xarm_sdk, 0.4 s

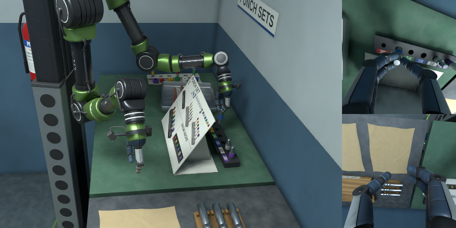R 307 -479 1097, 0 0 -100, -37 93 0, 34, tips 0 -26 146, 12 25 147, -12 25 147. L 617 130 964, -1 0 -100, 41 -91 0, 4, tips 0 10 145, 12 -9 146, -12 -12 147. Base. Camera 453 -1310 1798, -5 85 -52, 100 8 4
right.set_servo_cartesian([306.6, -478.6, 1097.2, -179.9, -0.2, -158.2])
right.set_gripper_position(229)
right.move_thumb(0.0, -26.0, 145.5)
right.move_index(11.5, 25.0, 146.6)
right.move_middle(-11.5, 25.3, 146.5)
left.set_servo_cartesian([617.3, 129.7, 963.7, -179.9, 0.4, 24.5])
left.set_gripper_position(25)
left.move_thumb(0.0, 10.3, 144.7)
left.move_index(11.5, -9.2, 146.0)
left.move_middle(-11.5, -12.0, 146.9)
base.move(0.0, 0.0, 0.0)

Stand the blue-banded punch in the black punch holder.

right.set_servo_cartesian([306.5, -478.7, 1097.1, -179.9, -0.2, -158.2])
right.set_gripper_position(231)
right.move_thumb(0.0, -26.2, 145.8)
right.move_index(11.5, 25.3, 146.8)
right.move_middle(-11.5, 25.6, 146.7)
left.set_servo_cartesian([626.3, 66.8, 954.8, -179.9, 0.5, 20.1])
left.set_gripper_position(0)
left.move_thumb(0.0, -2.3, 138.9)
left.move_index(11.5, -0.8, 142.1)
left.move_middle(-11.5, 1.9, 140.9)
base.move(-0.1, 0.1, 0.0)
